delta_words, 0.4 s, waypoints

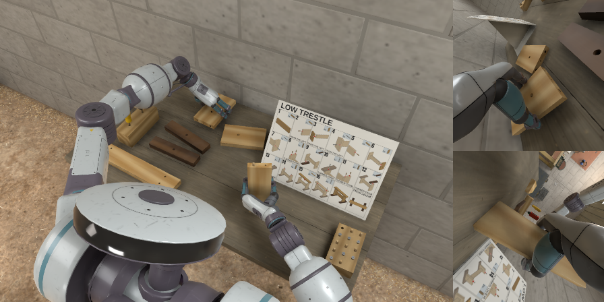R 70 1095 785, 23 1 97, -97 2 23, 24, tips 21 28 150, 30 79 150, 6 66 152. L -107 1182 1227, 21 93 31, -83 0 56, 98, tips 22 -1 155, 30 -120 156, 6 -119 155. Base. Camera 1222, -3 77 64, 100 4 0

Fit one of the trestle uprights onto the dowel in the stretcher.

R near 1 tipaway 0 close 15t504543485i500486497m500491497 L up 18 tipaway 0 close 15t500448495i499532502m500522498 B500500500
